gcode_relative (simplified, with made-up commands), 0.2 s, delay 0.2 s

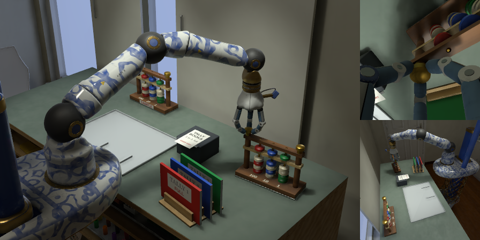R 625 -213 180, 1 1 -100, -84 -55 -1, 21, tips 0 -18 144, 16 8 144, -16 10 145. Base. Camera -573 -1082 1029, 62 62 -49, 70 -71 -1

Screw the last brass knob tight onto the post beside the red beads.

G91 G1 X0.0 Y0.0 Z0.0 A0.0 B-0.2 C-3.2 S5.9
